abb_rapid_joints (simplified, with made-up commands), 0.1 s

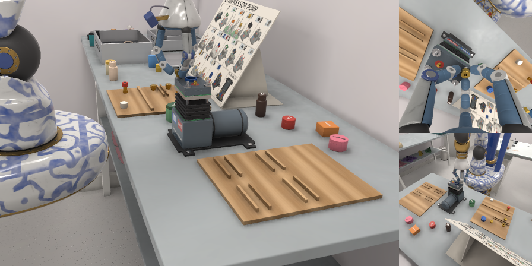R joints 0 2 9 120 -1 58 -87, 396 50 164, 0 -1 -100, -12 99 -1, 22, tips 0 -19 147, 16 9 147, -17 9 146. Torso joints 541. Base. Camera 167 -825 406, 28 87 -40, 96 -29 3
MoveAbsJ [0.3,1.7,9.3,120.5,-0.8,57.9,-87.3], v10, fine, tool0;
g_MoveTo 21.9;
Set_thumb [0.0,-19.4,146.9];
Set_index [16.0,9.2,146.5];
Set_middle [-16.6,9.2,146.3];
Set_torso [541.4];
Set_base [0.0,0.0,0.0];

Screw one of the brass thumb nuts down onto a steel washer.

MoveAbsJ [0.8,1.6,9.7,120.5,-0.8,57.8,-115.8], v20, fine, tool0;
Set_thumb [0.0,-18.6,146.9];
Set_index [15.5,9.3,146.5];
Set_middle [-16.0,8.5,146.3];
